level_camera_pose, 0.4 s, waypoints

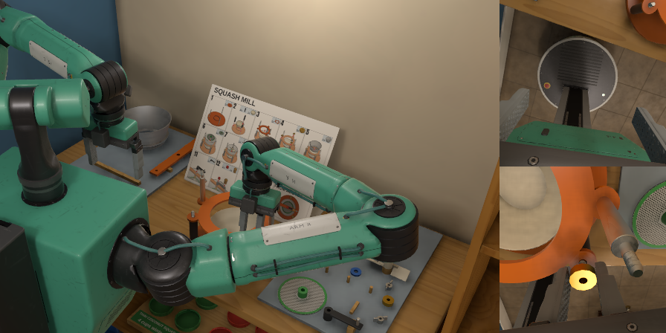R 28 963 1064, -8 98 -18, 92 1 -39, 27. L -275 780 1075, 1 100 1, 91 0 -42, 110. Base. Camera 1108, 2 58 81, 100 -3 0
R507741516492598482592501461027 L431695519501600501591500458110 B500500500

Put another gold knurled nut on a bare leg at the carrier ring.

R507743516492598482592501461000 L431695519501600500591500458110
